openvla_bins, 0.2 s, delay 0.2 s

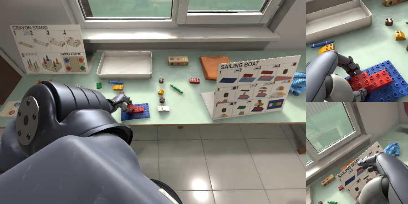R 369 -28 289, -53 -23 81, 77 -54 34, 96, tips 15 -12 123, 21 106 124, 4 106 125, -13 107 122, -28 104 102. L -126 31 782, 40 49 77, 10 81 -57, 26, tips 15 -29 124, 23 -69 125, 7 -69 124, -10 -42 56, -22 -42 51. Base. Head 49 54. Camera 1455, 0 -58 -81

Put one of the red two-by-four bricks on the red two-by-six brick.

128 128 128 128 128 128 255 128 128 128 128 128 128 128 128 128 128 128 128 128 128 128 127 133 133 128 128 128 28 128 128 128 129 127 129 128 128 128 128 128 128 128 128 128 128 128 128 128 128
